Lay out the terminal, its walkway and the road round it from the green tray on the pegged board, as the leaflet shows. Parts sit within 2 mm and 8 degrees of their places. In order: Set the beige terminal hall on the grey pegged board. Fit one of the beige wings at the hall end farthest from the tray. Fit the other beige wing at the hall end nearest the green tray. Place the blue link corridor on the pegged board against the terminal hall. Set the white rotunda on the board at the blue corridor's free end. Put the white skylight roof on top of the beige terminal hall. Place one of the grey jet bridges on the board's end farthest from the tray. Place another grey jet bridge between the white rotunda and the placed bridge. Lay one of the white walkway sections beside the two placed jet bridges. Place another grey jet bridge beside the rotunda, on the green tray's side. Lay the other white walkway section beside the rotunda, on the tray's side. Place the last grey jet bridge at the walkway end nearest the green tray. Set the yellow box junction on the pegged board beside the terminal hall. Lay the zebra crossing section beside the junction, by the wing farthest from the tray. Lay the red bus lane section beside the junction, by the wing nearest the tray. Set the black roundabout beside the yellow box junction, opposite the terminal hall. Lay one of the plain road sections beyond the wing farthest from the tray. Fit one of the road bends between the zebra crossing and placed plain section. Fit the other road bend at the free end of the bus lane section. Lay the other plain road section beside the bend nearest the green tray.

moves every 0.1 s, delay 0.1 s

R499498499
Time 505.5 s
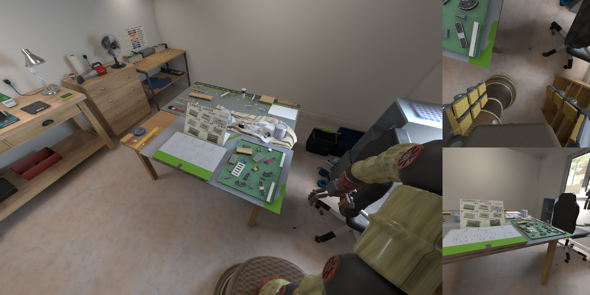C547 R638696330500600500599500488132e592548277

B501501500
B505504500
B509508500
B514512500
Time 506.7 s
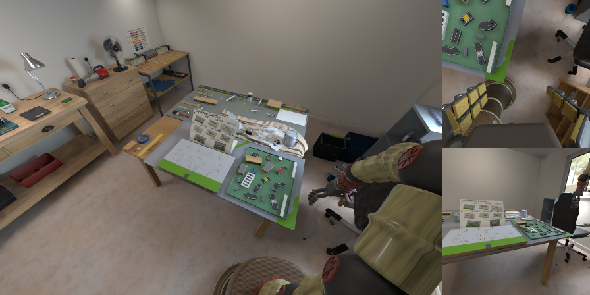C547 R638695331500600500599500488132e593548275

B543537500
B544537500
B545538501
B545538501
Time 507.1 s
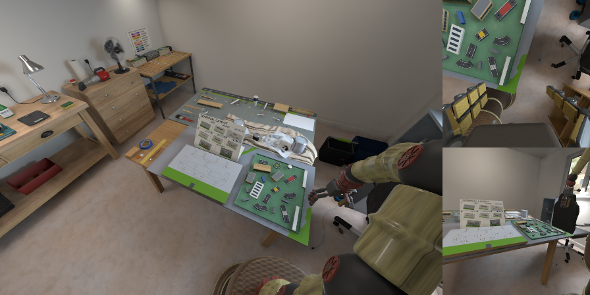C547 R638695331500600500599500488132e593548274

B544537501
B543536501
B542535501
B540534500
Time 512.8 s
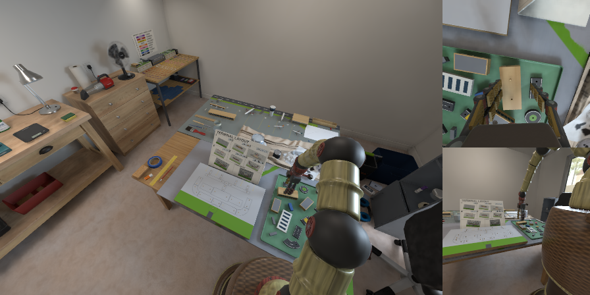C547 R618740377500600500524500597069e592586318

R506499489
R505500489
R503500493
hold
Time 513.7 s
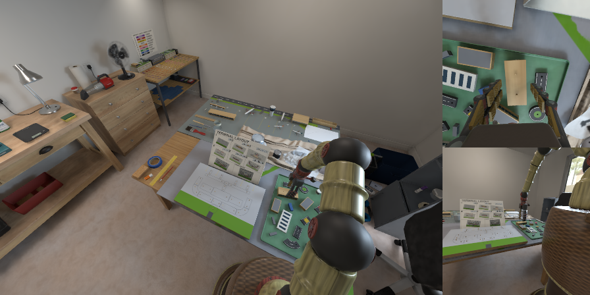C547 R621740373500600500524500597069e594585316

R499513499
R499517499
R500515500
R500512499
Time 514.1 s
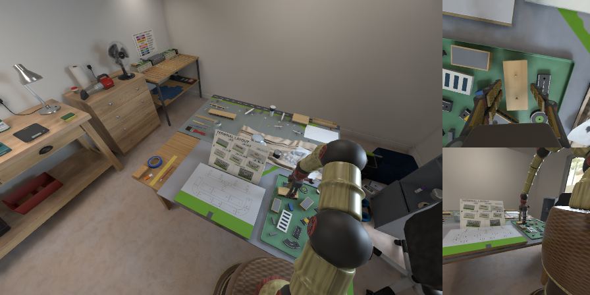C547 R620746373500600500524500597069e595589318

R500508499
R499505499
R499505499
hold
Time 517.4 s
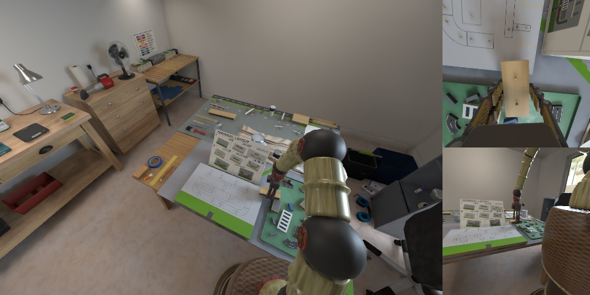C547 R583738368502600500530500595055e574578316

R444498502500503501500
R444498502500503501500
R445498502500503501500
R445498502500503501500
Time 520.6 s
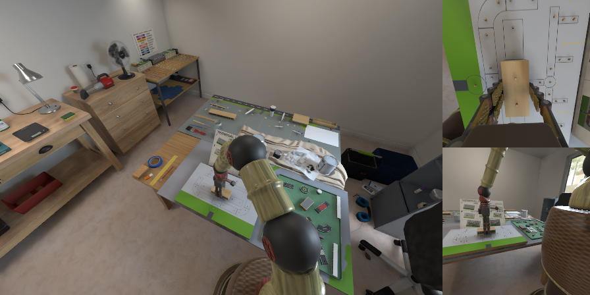C547 R506743372501600499544500590055e525585318

R501501499
R501501499
R501502498
R500502498
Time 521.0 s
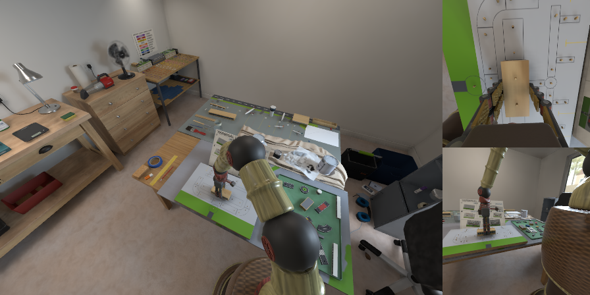C547 R506744372501600499544500590055e525586319

R500502499
R501502500
R501502500
hold
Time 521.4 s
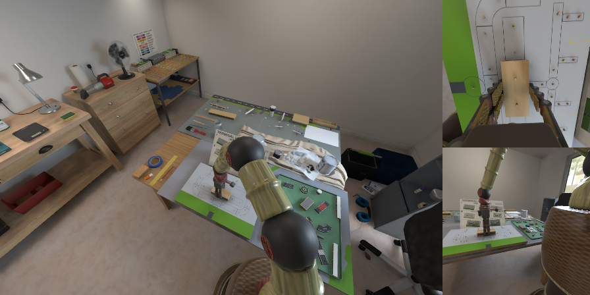C547 R506746371501600499544500590055e525587319

hold
R501498499500500500500
hold
hold
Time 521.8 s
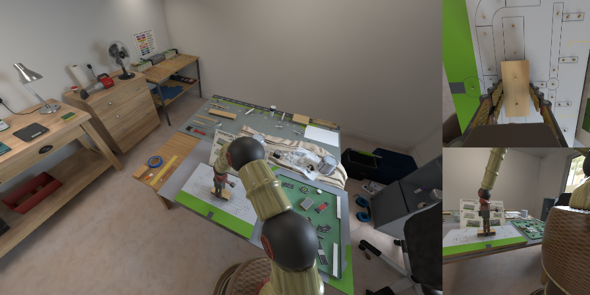C547 R506747372501600499544500590055e525587320

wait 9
R501498499500500500510
R501498499500500500509
hold
hold
hold
hold
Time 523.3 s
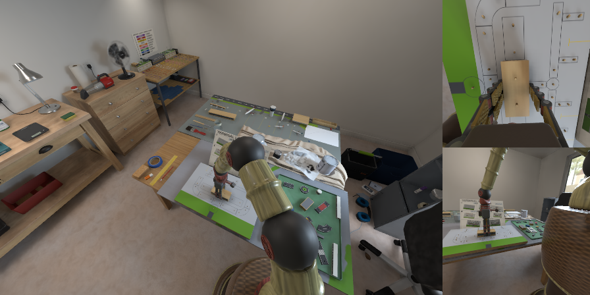C547 R506747371501600499544500590059e525587319

hold
hold
R500486499
R501473499
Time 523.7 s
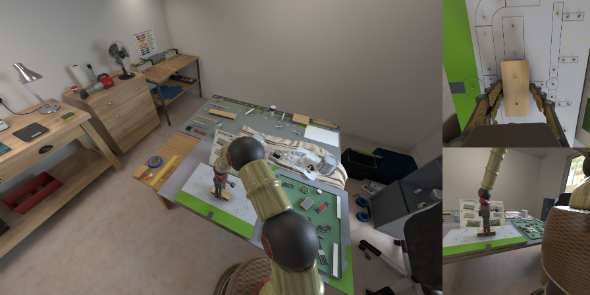C547 R506746371501600499544500590064e525587319

R505468499500501500500
R512473496500503499495
R526481494500509500500
R540487492500516500500
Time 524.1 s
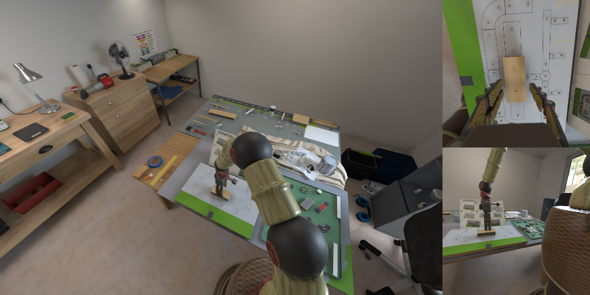C547 R509735371501600500547499588064e528579315

R548493490500522500500
R550496490500524500500
R550498489499525500500
R549498489500526499500
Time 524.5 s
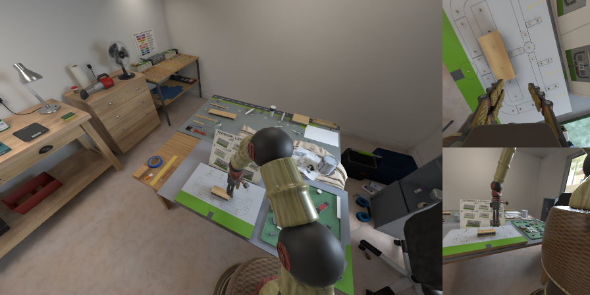C547 R529733367500600500572500569059e539573313

R549498489500526499500
R549499489500525499500
R550499489500525499500
R550498489500525499500
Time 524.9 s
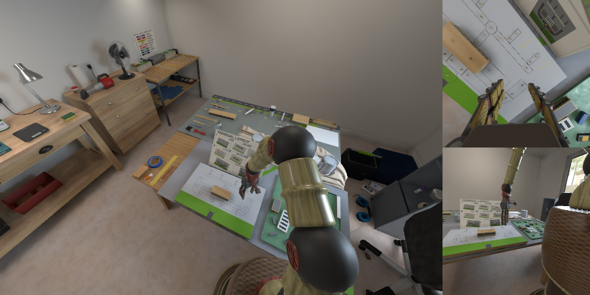C547 R550733363500600500593500537059e551571312

R550498489500525500500
R550498489500525500500
R550498489500526499500
R549499489500526499500
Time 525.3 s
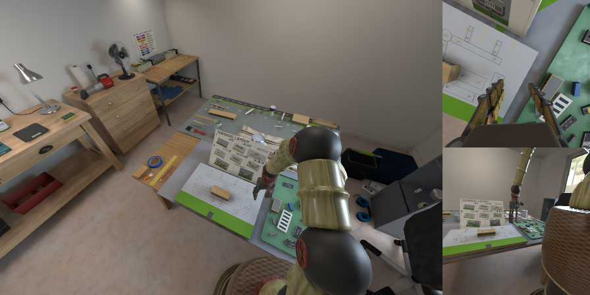C547 R571733359499600500600501500059e564570310

R549501490500525499500
R548505490500524499500
R542514491500521499500
R533521492500515499500
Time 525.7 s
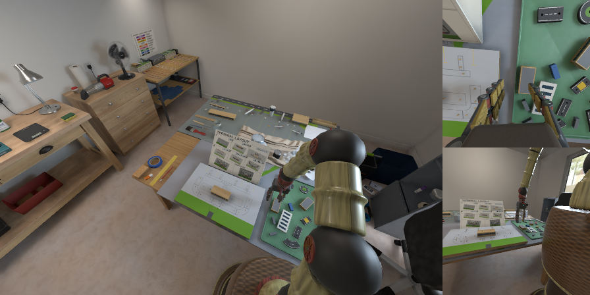C547 R591735355499600500593501464059e576571308

R520522495500508499500
R508517498500503499500
R501508499
hold
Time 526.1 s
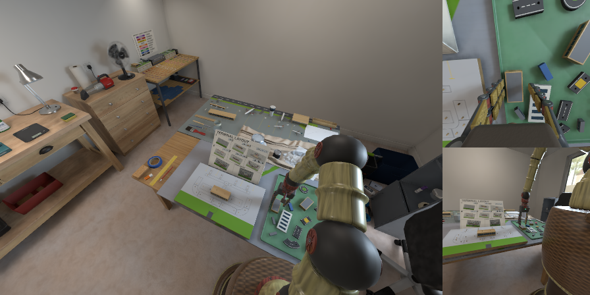C547 R598743353499600500589501454059e583578311

hold
hold
hold
hold
hold
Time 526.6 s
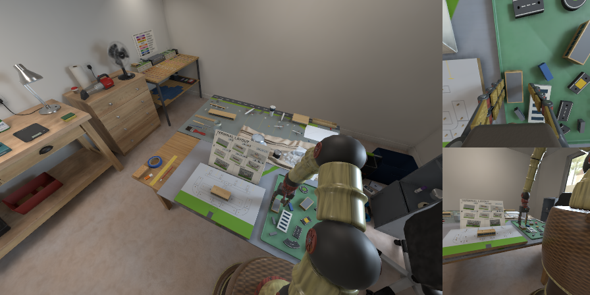C547 R598743353500600500589500454059e584578311

R499499499
hold
R499499499
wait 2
R498503500
R497508501
R497511501
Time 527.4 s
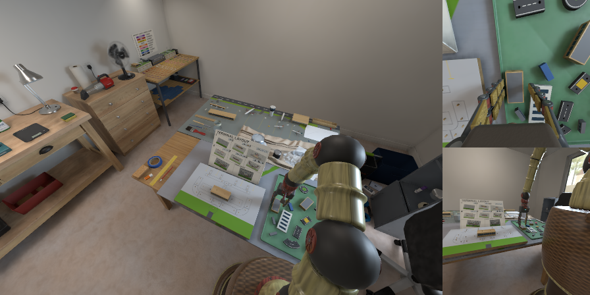C547 R598744353500600500589500454059e583579312

R499510501
R500508499
R500506499
hold
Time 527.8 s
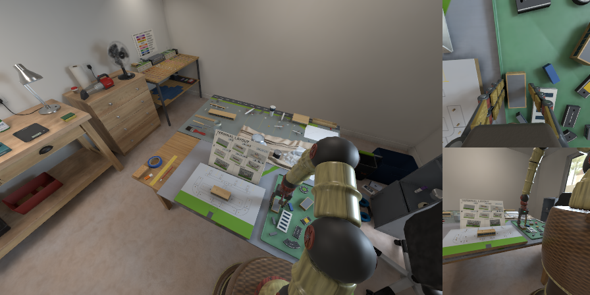C547 R597749354500600500589500454059e584583314

R499500499
R499499499500500500477
hold
R500498499
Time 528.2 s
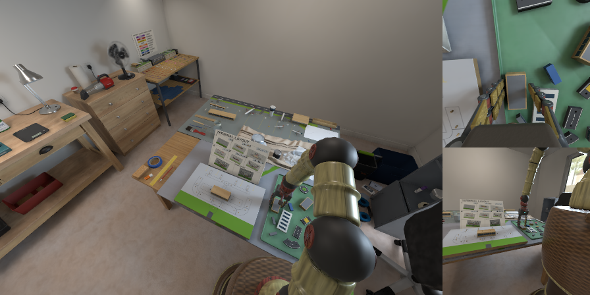C547 R597750354500600500589500454059e584584315

hold
hold
hold
hold
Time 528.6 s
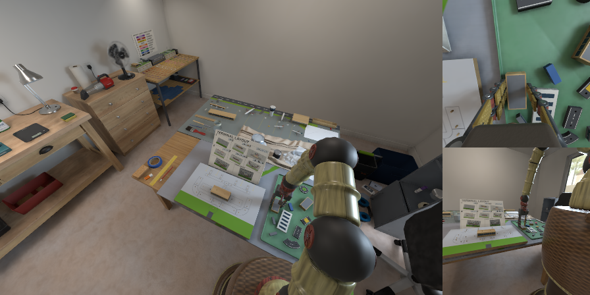C547 R597750354500600500589500454046e584584315

hold
hold
hold
R499485499
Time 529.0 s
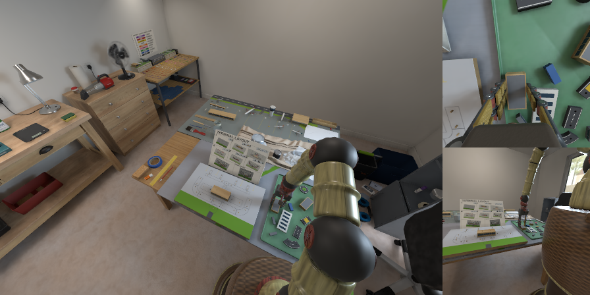C547 R597750354500600500589500454045e584584315

R498470500500498500500
R490458502500493500500
R480456504500489500500
R468465508500485500500
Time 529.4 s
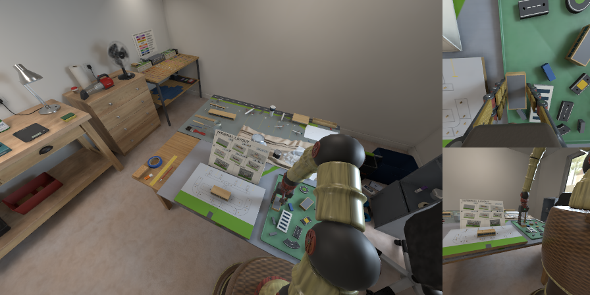C547 R595740354500600500591500458045e581576310

R458477511499482500500
R453490512499481500500
R451496513500481501500
R451498512500481501500
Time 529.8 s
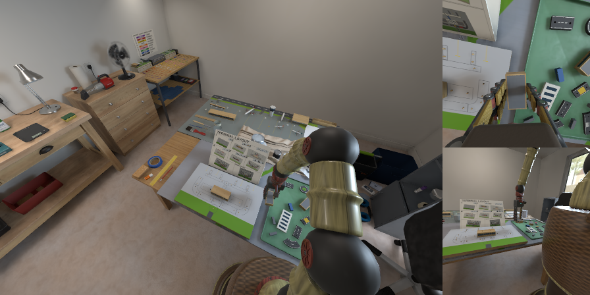C547 R579730359501600500598499481045e569568308

R452498512500481501500
R452498512500480501500
R452499512500480501500
R452499512501481501500
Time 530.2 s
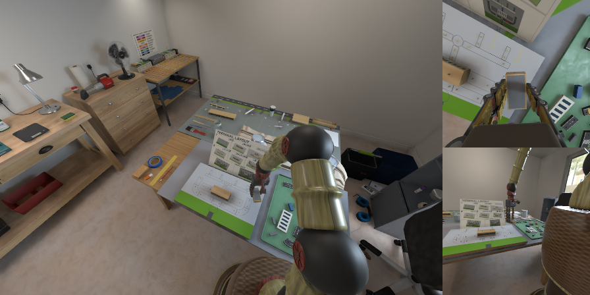C547 R559730364501600499600499510045e557569311

R452498512501481501500
R452498511500481501500
R452498512500481501500
R452498512500481501500
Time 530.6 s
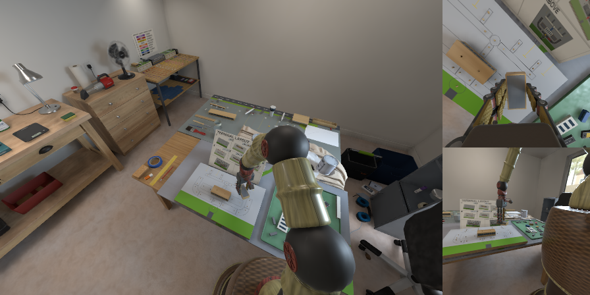C547 R538730369501600500593499537045e545571312

R452498513500481501500
R452498512500481501500
R453499512500481501500
R453498512501481501500
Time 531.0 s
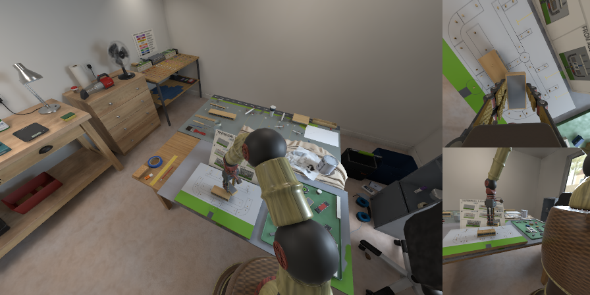C547 R517730375501600499579499562045e534575314

R452498512501481501500
R452498512500481501500
R452499512500482501500
R454503511501485501500
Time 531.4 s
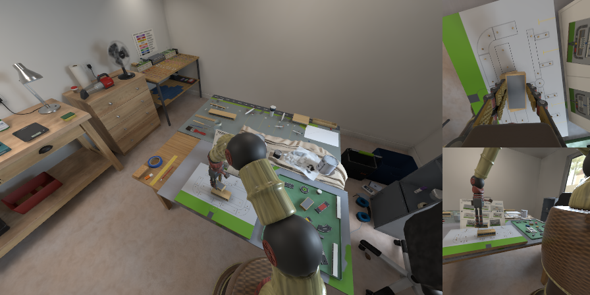C547 R497730380501600500558500581045e523581316

R459507510501490501500
R473514506500495501500
R486520504
R496522501
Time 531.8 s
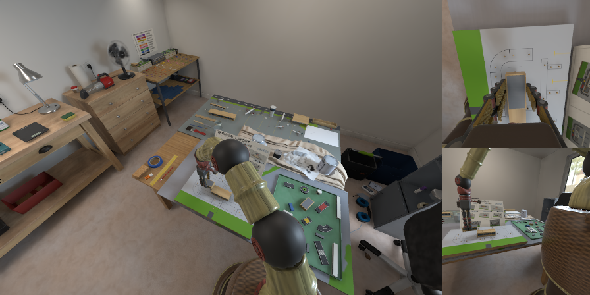C547 R480734385501600499544500590045e514589318

R500519499501500501500
R501510498
R501502498
hold
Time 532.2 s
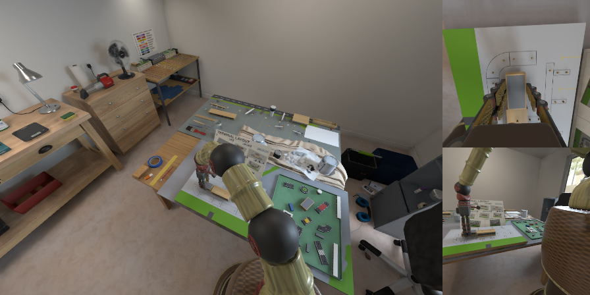C547 R479742385500600500544500590045e512595320

hold
hold
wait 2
R502498499
hold
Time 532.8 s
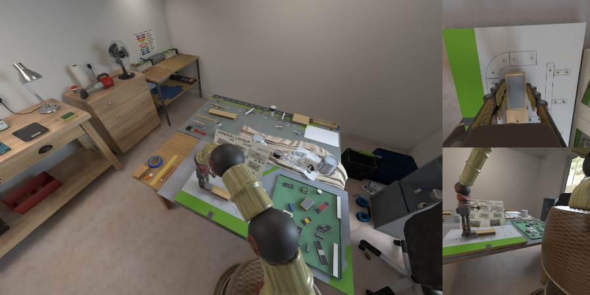C547 R479742385500600500544500590045e512595320

R502497499
hold
hold
R501498498
R501499498
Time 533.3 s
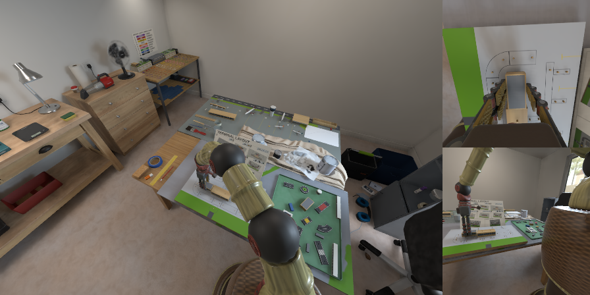C547 R479742385500600500544500590045e512595320

R502499497500500499500
hold
R502499498
R501500499
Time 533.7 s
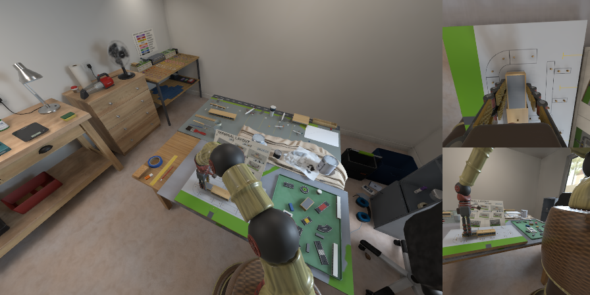C547 R480742384501600500544500590045e512595320

R501501499
R501501499
R501502499
R501502499
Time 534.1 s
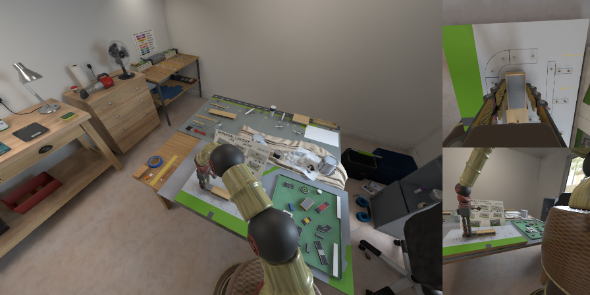C547 R480744384501600500544500590045e512596320

R501501499
R501501499
R501501499
R501500499
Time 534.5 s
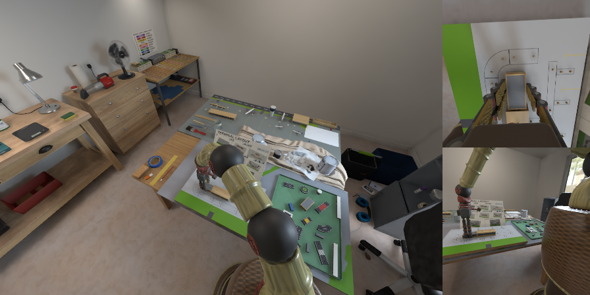C547 R480745384501600500544500590045e512597321

hold
hold
R501499499500500500510
R501499499500500500509
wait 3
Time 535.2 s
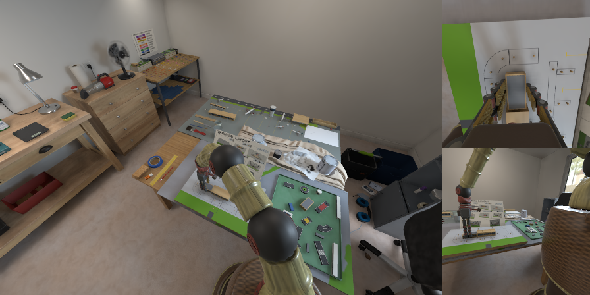C547 R480746385501600500544500590046e512597321

hold
hold
hold
hold
R501485499
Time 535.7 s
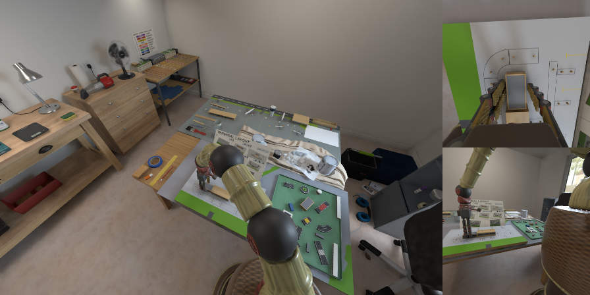C547 R480746384501600500544500590054e512598321

R501473499
R505468498
R514475496500501500505
R529482494500505500500
